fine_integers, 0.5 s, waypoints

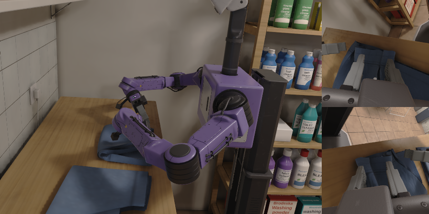R 367 -140 941, -48 67 -56, 15 69 70, 41. L 357 20 941, -39 -73 -56, -24 67 -70, 42. Base. Camera 362 1209 1492, -4 -94 -34, -100 2 8
36719,-14024,94144,763,-23978,-10577,4106,35716,2033,94117,756,-24275,11093,4172,0,0,0

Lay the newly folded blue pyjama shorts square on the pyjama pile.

38140,-17542,96147,757,-24007,-10453,4713,36711,5745,96171,733,-24286,11072,4627,1,0,4
